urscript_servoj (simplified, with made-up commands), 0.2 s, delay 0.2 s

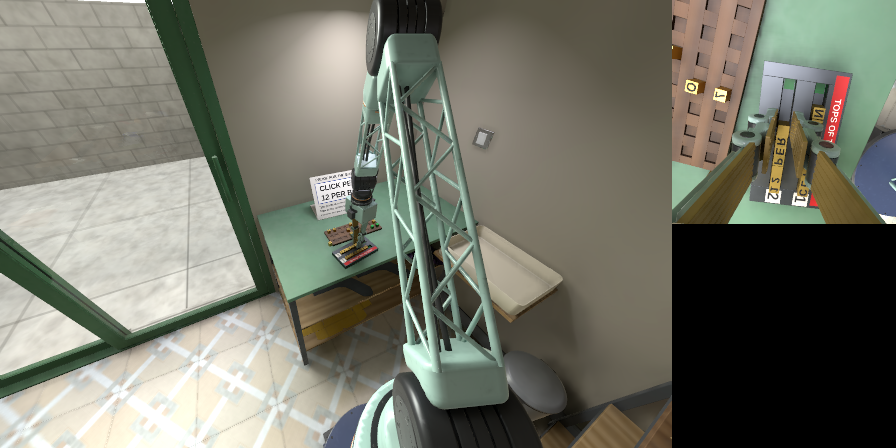R joints 23 47 111 0 22 -121, 700 -280 46, 0 0 -100, -99 -14 0, 19. Torso joints 144. Base. Camera 56 171 804, 68 -35 -64, -46 -89 0
servoj([0.3957, 0.8218, 1.9304, 0.0012, 0.3900, -2.1032])
rq_move(228)
set_torso([0.144])
set_base([0.000, 0.000, 0.0000])

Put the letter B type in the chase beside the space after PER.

servoj([0.3954, 0.8121, 1.9306, 0.0029, 0.3991, -2.1042])
set_base([0.000, 0.000, 0.0002])
